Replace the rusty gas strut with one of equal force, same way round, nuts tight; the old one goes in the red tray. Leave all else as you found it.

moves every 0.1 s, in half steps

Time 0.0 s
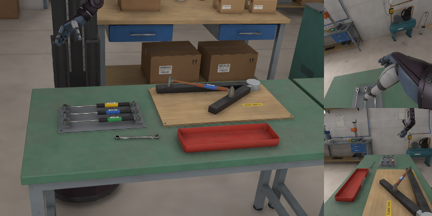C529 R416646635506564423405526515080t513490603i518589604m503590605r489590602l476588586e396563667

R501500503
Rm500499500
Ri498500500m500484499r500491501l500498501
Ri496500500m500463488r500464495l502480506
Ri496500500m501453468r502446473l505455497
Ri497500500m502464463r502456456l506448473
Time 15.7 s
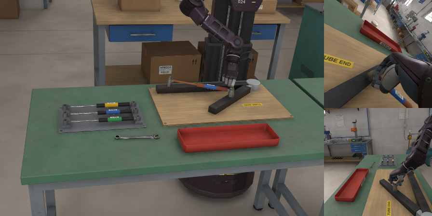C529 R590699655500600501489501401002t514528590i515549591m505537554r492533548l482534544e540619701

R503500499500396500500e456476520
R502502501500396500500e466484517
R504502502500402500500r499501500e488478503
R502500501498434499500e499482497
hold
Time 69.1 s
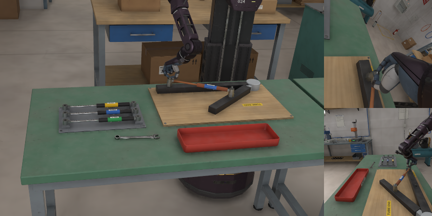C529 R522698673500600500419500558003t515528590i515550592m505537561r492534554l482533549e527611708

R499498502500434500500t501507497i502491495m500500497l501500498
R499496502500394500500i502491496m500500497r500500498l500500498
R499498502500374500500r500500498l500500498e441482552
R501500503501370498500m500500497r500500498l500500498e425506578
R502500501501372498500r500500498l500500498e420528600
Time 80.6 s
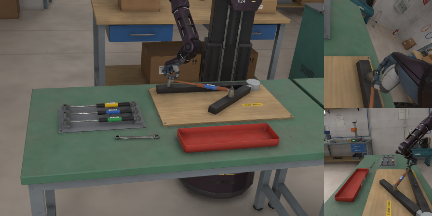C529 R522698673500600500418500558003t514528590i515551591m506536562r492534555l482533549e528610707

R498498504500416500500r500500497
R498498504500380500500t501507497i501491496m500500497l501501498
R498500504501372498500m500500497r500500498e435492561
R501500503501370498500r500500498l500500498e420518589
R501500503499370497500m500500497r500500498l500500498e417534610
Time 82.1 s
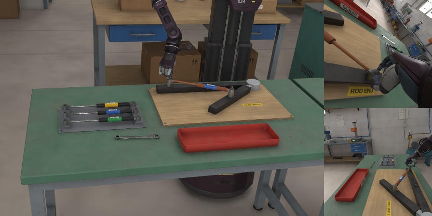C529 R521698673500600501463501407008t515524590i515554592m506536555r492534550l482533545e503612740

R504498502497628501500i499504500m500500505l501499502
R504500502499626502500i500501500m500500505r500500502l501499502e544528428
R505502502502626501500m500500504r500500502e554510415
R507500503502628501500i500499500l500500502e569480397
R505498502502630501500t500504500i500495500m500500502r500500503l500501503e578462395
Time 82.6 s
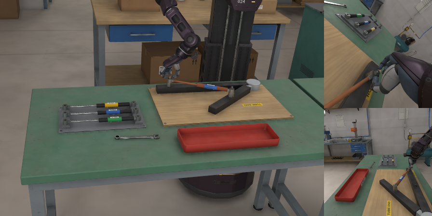C529 R522699674501600500401501488012t514522590i514557591m506536561r492533553l483532548e514615722

R503494499501630503500e582464406
R503492497501610503500i501495500e567482434
R503494497499568502500t501502500i501495500e540492465
R503496499t500497500i500495500
Rt500499500i500498499
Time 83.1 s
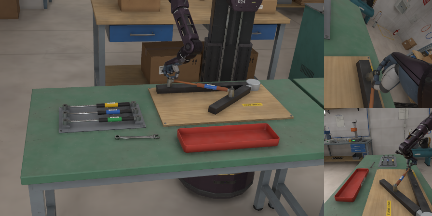C529 R522698673500600500419500558005t515526590i515550592m506536562r492533556l482533550e527610708

Rt500503499i500497498m500500498r500501498l500500498
Rt501508497i501494496m500500497r500500497
hold
R502498501500486500500t501507498i502492497m500500497r500500498l501500498
R499498502500440500500m500500497r500500498
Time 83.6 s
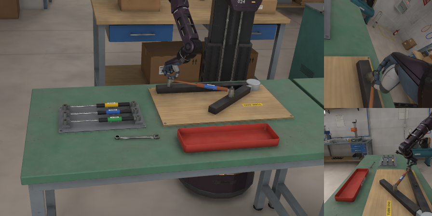C529 R522698673500600500417500555002t515528589i515550591m506536559r492534553l482533548e527610708

R499498502500398500500i502491496r500500498l501500498
R499500502501374498500t501508497i501491495m500500497r500500498l500500498e445480548
R499502502501372498500r500500498l500500498e429502573
R502502501501370498500e420524598
R502500501500372500500m500500498r500500498l500500498e424526610
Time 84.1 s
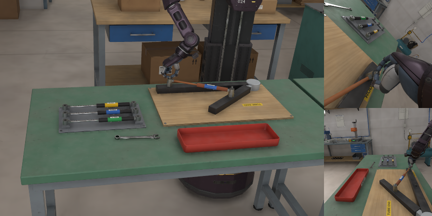C529 R522698673501600501408501460002t515528590i516549592m506536555r492533550l482533545e513608722

R500500500500370500500e436514607
R500500500499372502500
R500500500500378500500m500501499r499501499l500501499e468498571
R500500500500390500500t501506497i501492496
R500500500498428499500t500503499i500497499r500501500
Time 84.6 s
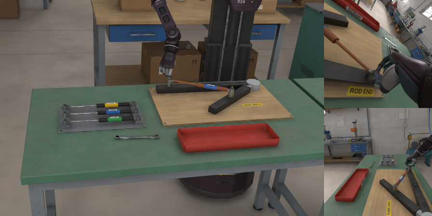C529 R521698673500600501489501401002t515528590i517549592m506537553r492534548l482534543e502609741

R500500500498478499500t500499500i500501500m500499501r501499501l500499501
R501500503500542500500t500497500i500503500
R501500503500590500500t500495501i500505500
R501500503499618502500t500494501i499507500m500500503r500500502l500500501
R502498501499626502500t500497500i498505499m500500505r499501504l501499502
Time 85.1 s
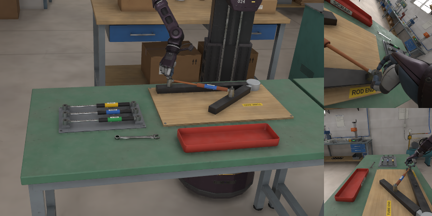C529 R521698673500600500454501411009t515523591i516555592m506536555r493533549l482533544e504612739

R504500502499628502500i498503500m500500505r499500504l500500504
R505500502500628500500i499500500m499500505l500500503e548522423
R507502503502628501500r500500502l500500502e563498405
R505500502502628501500t500503500i500497500m500501503r500500503l500500503e574470395
R503496499501630503500t500505500i500495500e580460402
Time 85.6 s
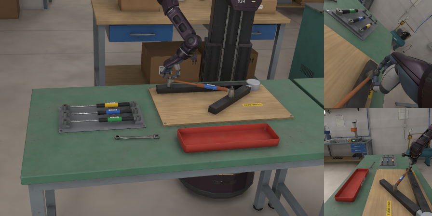C529 R522699674501600500400501500011t515523590i515556592m505536561r492533554l482532549e516614719

R502492496501626503500i500495500e579472417
R503492497501590503500i501495500e556486449
R503494497499542502500t500497500i501495500
Rt500499500i500498499r500500499l501500499
Rt500503498i500495497m500500497r500500498l501500498
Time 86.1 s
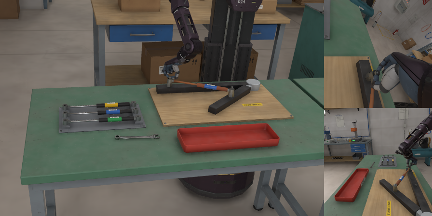C529 R522698673500600500419500558006t515525590i515550592m506537562r492533556l482533550e527610708

Rt500508497i501493496r500500497
R504498502500496500500l501500498
R502498501500460500500t501507497i502492496m500500497r500500497l501500498
R499500502500412500500i502491496
R499500502501380498500m500500497r500500498l500500498
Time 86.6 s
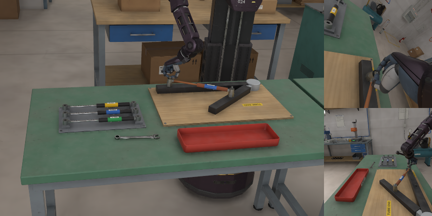C529 R522698673500600500406500534003t514528589i516549591m506537558r492533552l483533547e525608709

R499500502501372498500m500500497r500500498l500500498e433490564
R502502501501370498500r500500498e418516593
R502502501500372500500e420534609
R500500500500372500500m500500498r500501498l500501498e430522611
R498498499497370501500
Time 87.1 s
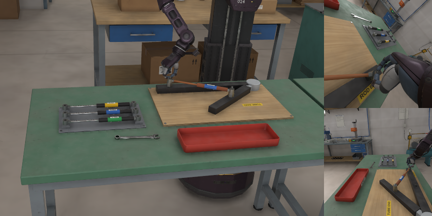C529 R522698673500600501428501431002t515528589i516549591m506537555r492533549l482533545e507610730

R500498500498376499500e462498579
R500500500500384500500
R500500500500412500500t501504499i500495498e488498532
R500498500498456499500t500501500i500499500
R499500502498516499500t500498500i500502500
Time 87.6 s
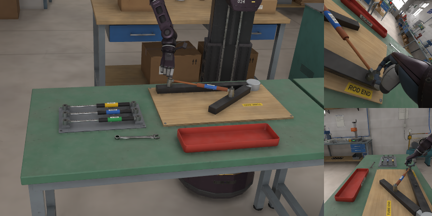C529 R522698672500600500502500400002t515528589i516549592m506537553r492534548l482534543e502610742

R501500503500574500500t499496500i500504499
R501500503500610500500t500494500i500507499m500500502r500500502l500500501
R502498501497626501500t500495501i499507500m500500505r500500503l500500503
R502498501499628502500t500498501i498504500m500499506l500499502e538526431
R504500502499630502500m500500505r499501504l500499504
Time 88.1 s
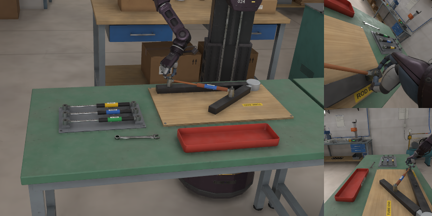C529 R521698673501600500427500432012t514522590i515557591m506537558r492534551l482533546e506615734

R505500502502628501500i499499500m500500504r500500503e556506411
R507502503502628501500r500501503l500500503e568476399
R504496500501628503500t500505500i500496500m500500502r500500503l500500502e581460394
R501492498501630503500i500496500e581468409
R503492499501606503500i500495500r500499501e567480436
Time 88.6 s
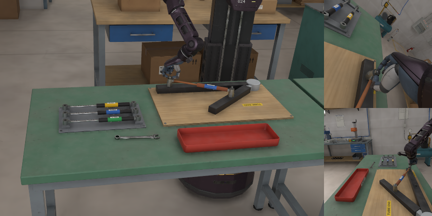C529 R522699674500600500406500534007t514526590i515554591m506536562r492534555l482533550e523611712

R503494499499562502500i500495500
Ri500495500
R500498500500504500500t500501500i500501500
R502498501t500499499i500499499
Rt501502498i501496498m500500499r500500499l501500499
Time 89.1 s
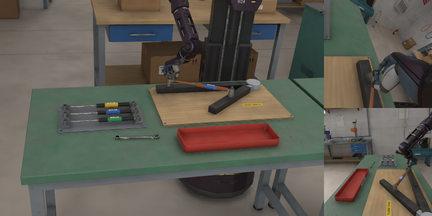C529 R522698673500600500418500558004t514527590i515552592m506536562r492534556l482533550e527610707

R502498501500494500500t501505497i501492497m500500497r500500497l501500498
R499498502500454500500t501506497i501492496
R499498502500408500500t501507497i502491496m500500497l501500498
R499498502500380500500m500500497r500500498l501500498
R499498502501370498500r500500498e433496566
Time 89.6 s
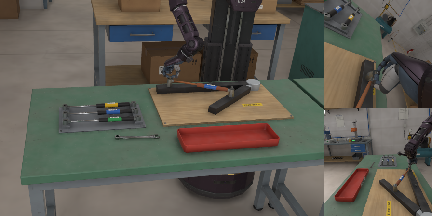C529 R522698673500600500401500511002t514528589i516549591m506537558r492533553l483533547e522606711

R501500503501370498500t501508497m500500497r500500498l500500498e418516594
R500500500498370499500r500500498l500500498e418530612
R500498500498370499500e432524610
R498498499500372500500m500500498r500500498l500501498
R501498498500378500500e465496572
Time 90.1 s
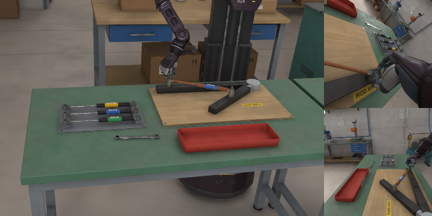C529 R521698673500600501447501415002t515528590i516549591m506537555r492533550l483533544e505610735

R501500498500384500500e476498557
R500498500498416499500t501503499i500496498
R500498500496462498500t501500500i500499500m500500501r500500501l500499501
R501500503498522499500t500498500i500502500
R501500503500578500500t499496500i500504500
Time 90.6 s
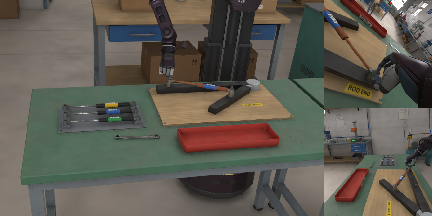C529 R521698673500600500496500400003t515527590i516550592m506537554r492533549l482533544e502610742

R501500503500614500500t499494500i499507499m500500502r500500501l500500501
R502498501499628502500i499507499m500500505r500500502l500500502e527526446
R504498502499628502500t500498501i499504500m500500505r499501504l500500503
R504500502499630502500m500500505l501499502e546522422
R505502502502628501500i499499500r500501503l500500503e555502413
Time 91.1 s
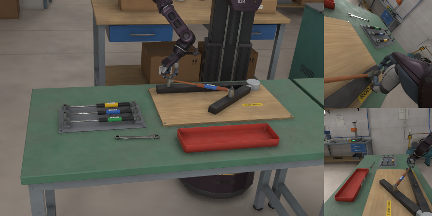C529 R521698673501600500412501452012t514522591i515558591m506536560r492534553l482532547e509616730

R505500502502626501500r500500502e572478394
R504496500501628503500t500505500i500495500m499500501r500500502l500501502e579462398
R503494499501630503500e583466410
R503494497501604503500i500495501e565484439
R503494497499558502500i500495500
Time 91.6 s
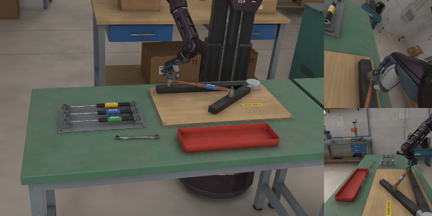C529 R522699673500600500414500551005t514526591i515553592m505536562r492534556l482533550e526610709

Rt500496500i501495500
Rt500499499i500497498
Rt501503498i501496497m500500498r500500498l500500499
Rt501508497i501493496m501500497l500500498
Rt501505497i501495497r500500497l501500498
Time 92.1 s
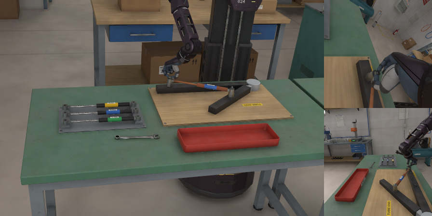C529 R522698673500600500418500558003t515527590i515550591m505536560r492534554l482533549e527611708

R502498501500472500500t500506498i501493497m500500497l501500498
R499496502500426500500t501506498m500500497r500500498l501501498
R498496504500388500500r500500498l500500498
R498498504501372498500t501507497i502492496m500500497r500500498l500500498e440484554
R501500503501370498500r500500498l500500498e427510579
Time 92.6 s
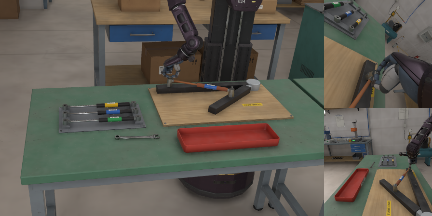C529 R522698673500600500400500497002t515528590i515549591m506536556r492534551l482533546e520606714

R502500501500370500500t500508497i501491496m500500498r500500498e416524607
R500498500498370499500i501491496m500501498r500500498l500501498e424524615
R500498500498370499500
R500498500500374500500e457498584
R500500500500382500500t501507497m500501499r500501499l500501499
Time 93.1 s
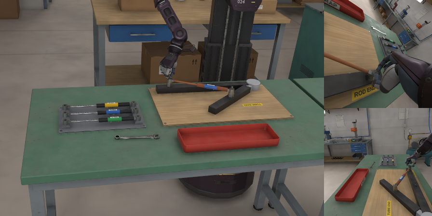C529 R522698673500600501458501409002t514529590i516549592m505537553r492534549l482534543e504610737

R500500500498400499500t501505498i500494497e484498539
R500498500498444499500t501501499i500498499m500500501r499500500
R499498502498496499500t500499500i500501500m500499501r500499501l500499501
R501500503500556500500t500496500i500503500
R501500503500602500500t500495501i500506500
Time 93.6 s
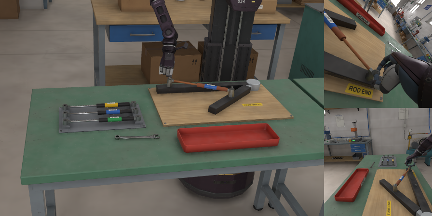C529 R521698673500600501487501401004t514527590i516551592m505537554r492534549l482534543e502610741

R501498503497624501500t500493500i499507499m500499504r500500503l501499503
R502498501497626501500t500497500m500499506
R504500502500628500500i499502500m500499506r500499503
R505502502502628501500m500500505r500500502l500500501e554518415
R507502503504626502500m500501503r500500502l500500501e564488404
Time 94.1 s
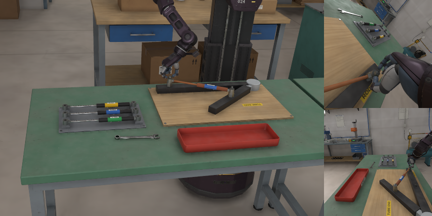C529 R522698673501600500407501464012t514522590i515557592m505536560r492533552l482533546e510616728

R504498500501622503500t500505500i500495500m500501502r500501503l500500504e576466396
R503496499501624503500e581460405
R503494499501620503500i500495500e577474423
R503494497500580500500i500495500
R503494499500536500500i500495500
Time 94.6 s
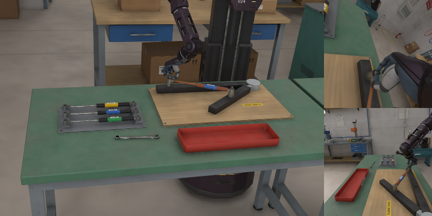C529 R522698673500600500417500555005t514527590i515552592m505537562r492534555l482533550e527610708

Rt500501500i500499500
Rt500499500i500499499
Rt501501499i501497498l500500499
R502498501500474500500t501505497i502493496m500500497r500500498l500500498
R500500500500426500500t501507497i502491496
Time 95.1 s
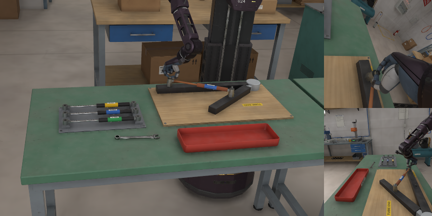C529 R522698673500600500415500553003t515527590i516550591m505537562r492534555l482533549e527610708

R499498502500388500500r500500497l501500498
R499498502500372500500t501507497i501492496m500500497l501500498e440482554
R502500501501372498500r500500498e427508579
R502500501499370497500m500500497r500500498l500500498e416524607
R500498500498372499500m500500497r500500498l500500498e425522613
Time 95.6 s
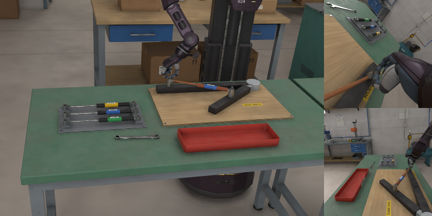C529 R522699673501600501411501454002t515528589i516549591m506537557r492534551l483533547e512609723

R500498500498370499500e439510604
R501498498500374500500m500500498r500500498l500500498
R501498498500382500500e473500565
R500500500498398499500t500505498i500494497
R500500500498442499500t500501499i500498499r500500501l500500501
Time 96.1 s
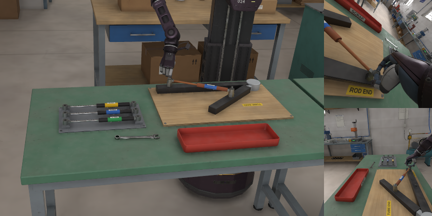C529 R521698672500600501493501400002t515528589i516549591m506537554r492534549l482533544e502610741

R500500500498496499500t500499500i500501500m500500501
R501500503500558500500t500497500i500503500
R500500504500600500500t500495500i500507500
R501500503497624501500t499494501i499507500m500500504r500500503l500500501
R502498501499628502500t500497501i499506500m500500505l500499503
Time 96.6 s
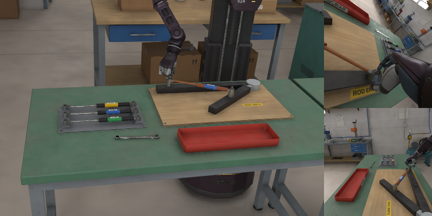C529 R521698673501600500448501415011t515523590i515555591m506537556r492534551l482533545e504613738

R504500502499628502500i499502501m500500505r500500503e542526427
R505502502502626501500t500501500m500500504r499500503l500500503e551510416
R506500501502628501500i500499500e565486400
R506498501502626501500t500505500i501495500m500500502l500500502e575466398
R503494499501628503500i500495499r500500501e580466407
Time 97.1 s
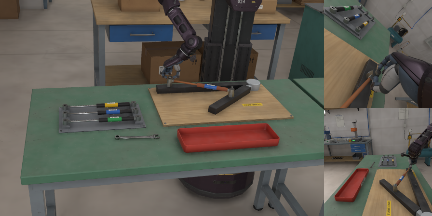C529 R522699674501600500400501506011t515523590i515556592m506537562r491533555l482533549e517613717

R503492499501616503500i500495500e572476427
R503494497501576503500t500498500i500499500e547490460
Rt500500499i500497499m500500499r500500499l501500499
R499498502500506500500t500504498i501494497m500500497r500500498l501500498
Rt501508497i502492496r500500497
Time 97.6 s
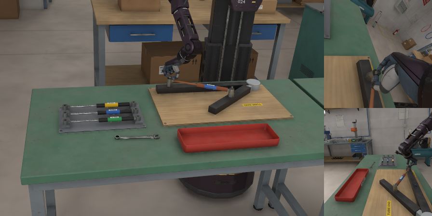C529 R522699673500600500418500558005t514526590i515551591m506536561r491533555l482533549e527611708

Ri501493497m500500497l501500498
Rt501504499i501496499m500500497r500500498l501500498
R502496501500488500500t500501500i500498500r500500498
R502496501500446500500m500500497r500500498l500500498
R499496502500400500500r500500498
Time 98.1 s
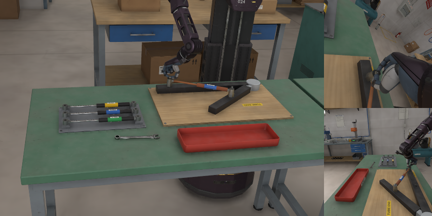C529 R522698673500600500411500546003t515527590i515550591m506537557r492533551l483533546e526610709

R499496502500376500500t500503499i500496499r500501498l500501499
R501496503501370498500t501505498i501495498m500501498l500501499e431494570
R502496501501370498500i501494498r500501498l500501499e418520599
R500494500498372499500t500506498i501493497l500501498e418532617
R498490499497370501500t500506497i501492496m500500499r500501498
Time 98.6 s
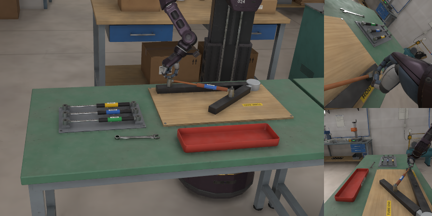C529 R522698673501600501418501442002t515528590i515549592m506538554r492534549l482534544e509610727

R498490499497372501500t501507497i502492495e451500594
R500494500498380499500i502492495l500501499e466498575
R498496499500388500500r500501499
R496492498498420499500
R497490497
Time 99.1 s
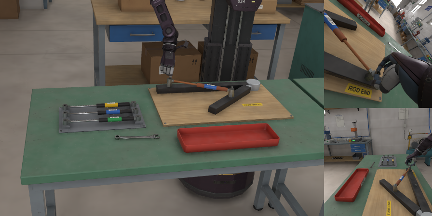C529 R521696673499600501501501400002t515528590i516548591m506537553r492536547l482535543e502608742

R501488498498492499500
R502486501500500500500t500504498i500495498m500501499
R502480501t500503499i499497499
R500474500i500497499m500500501r500500501l500500501
R502480501
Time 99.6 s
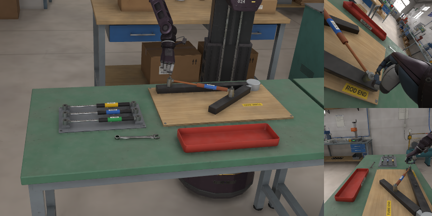C529 R521692672500600500505500400003t514527590i515549592m506538553r492536547l482535543e501607745

R502490501
hold
hold
R518502504500512500500
R535502509502526501500
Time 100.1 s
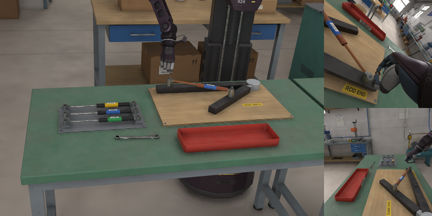C529 R522691673500600500502500400003t514527590i516549592m506538554r492536548l481535544e500607745

R556504512500540500500
R568502515500550500500t501504498i501495497l501499500
R578504516498560499500t501505498
R582508518500564500500t501506498i501494497m500500499
R581524519499562502500t501507497i501493496r499501499l500501499
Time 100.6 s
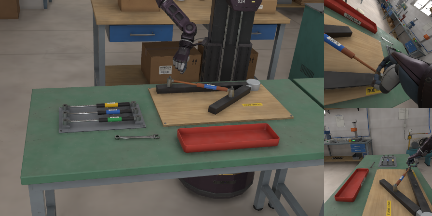C529 R538692676501600500460500408003t515528590i516549591m506538554r492536548l482534544e505611735

R573540518499556502500t501508497
R545554512500536500500i501492496
R519558506500516500500t501509496
R503550503
R501536503t501506498i501494498
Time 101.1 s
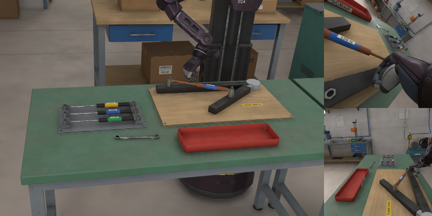C529 R548705679500600500437500423002t515528590i515548591m506538553r491536547l482536543e515621723

R502524501t501503499i501496498
R503514499i501497498
R502508501t500501499i500499499
Rt500499500i500501500
Rt499497500i499503500
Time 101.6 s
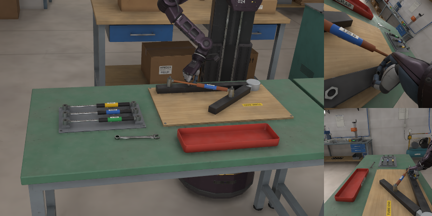C529 R548708679500600500437500422004t515527590i515549591m506538553r491536547l482536543e516623723

Rt499495501i499505500
Rt499493501i498509500m500499504r500498502l500498502
Rt500496500i499509500m500499506r500499503l500499502
Ri499507500m500499506r500498505l500499504
Ri499505500m500500505r500499503l500499502
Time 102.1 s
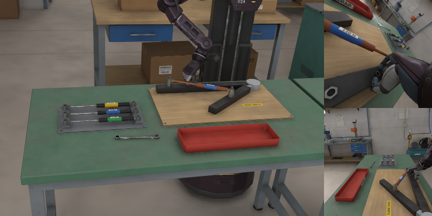C529 R548708679500600500437500422014t514521591i514559591m506536558r491535550l481534545e516623723

Rr500500502l501498503
Ri500502500m500500502r500500502l501499503
Ri500501500l501500503
Ri500500501m500500501r500500502
Rt500501500i500499501r500500502
